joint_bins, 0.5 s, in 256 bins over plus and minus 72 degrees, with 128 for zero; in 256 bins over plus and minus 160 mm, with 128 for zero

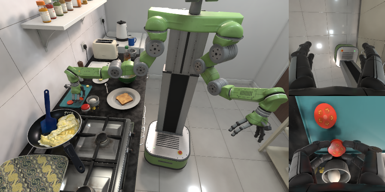R joints 79 29 40 22 145 109 -122, 192 -747 22, 0 -1 -100, -99 -14 0, 27, tips 19 -22 130, 18 21 130, -18 20 130, -18 -20 130. L joints 41 -37 88 71 123 163 169, 379 370 152, 19 -16 -97, 7 -98 17, 126, tips 18 74 147, 18 -74 147, -18 -74 147, -18 74 147. Torso joints 675. Base. Camera 992 -84 848, -75 -14 -65, -20 98 2

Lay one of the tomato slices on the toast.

128 122 131 130 127 129 128 62 128 122 130 128 135 130 128 136 131 128 121 131 128 128 128 128 128 128 128 255 128 128 128 128 128 128 128 128 128 128 128 128 128 128 128 128
